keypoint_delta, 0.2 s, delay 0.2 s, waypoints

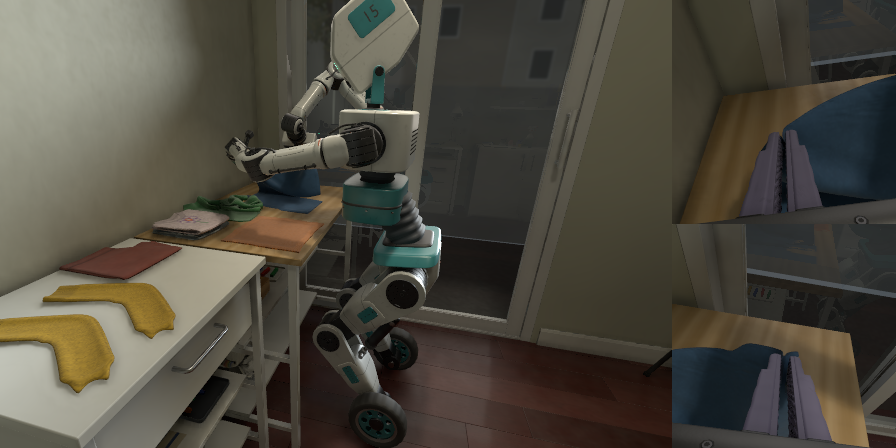R -111 217 1429, 17 56 81, 98 0 -20, 8. L -318 285 1467, 18 47 86, 98 0 -21, 6. Base. Camera 1163, 1 34 94, 100 -3 0

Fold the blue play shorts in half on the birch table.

R521500525521500497511500495 L525500541510500496520500497 B500500537
